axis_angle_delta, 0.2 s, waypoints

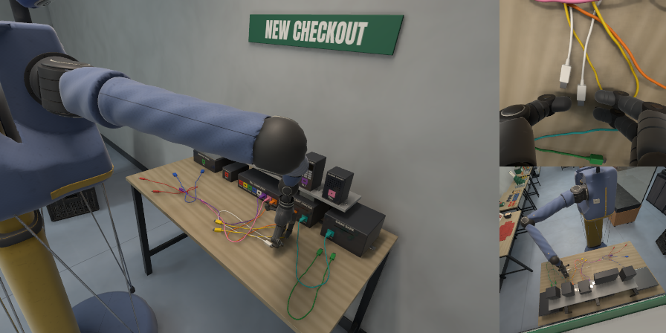R 607 -612 24, 0 0 -100, 98 22 0, 34, tips 0 -29 159, 15 28 160, -15 28 160. Base. Camera -145 -1050 787, 68 58 -45, 67 -74 6

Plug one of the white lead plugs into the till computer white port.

position: -0.2 0.3 -1.3; rotation: 0.11 0.11 -0.99 0.5; gripper: 2.7; thumb: 0.0 0.2 0.0; index: 0.0 -0.5 0.0; middle: 0.0 -0.5 0.0
base: 0.0 0.0 0.0
